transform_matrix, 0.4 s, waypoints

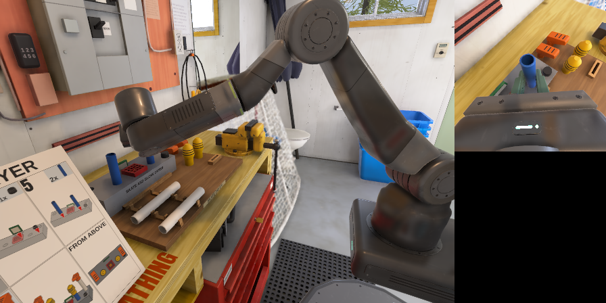R 729 144 122, 50 -57 -65, -75 -66 0, 21. Base. Camera 244 637 376, 39 -83 -39, -91 -41 -3
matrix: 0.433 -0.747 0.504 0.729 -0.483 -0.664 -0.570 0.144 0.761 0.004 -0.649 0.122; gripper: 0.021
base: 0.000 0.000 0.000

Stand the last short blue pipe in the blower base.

matrix: 0.396 -0.747 0.534 0.726 -0.442 -0.664 -0.603 0.148 0.805 0.003 -0.593 0.098; gripper: 0.000
